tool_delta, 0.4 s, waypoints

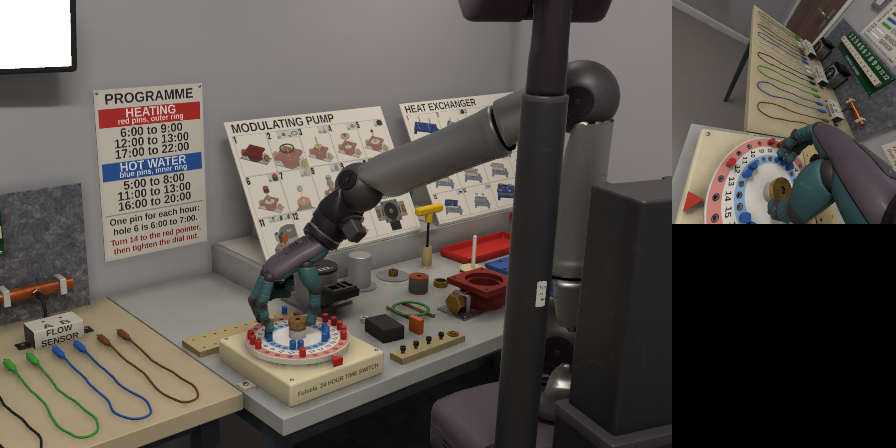R -69 499 1162, 0 100 0, -98 0 -18, 51, tips 9 9 124, 24 76 125, 6 76 125, -10 40 66, -21 39 60. Base. Camera 585, 0 28 96, 100 -1 0

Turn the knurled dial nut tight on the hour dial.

R504462500500501500490t506508500i500500500m500500500r500500500l499500500 B500500500
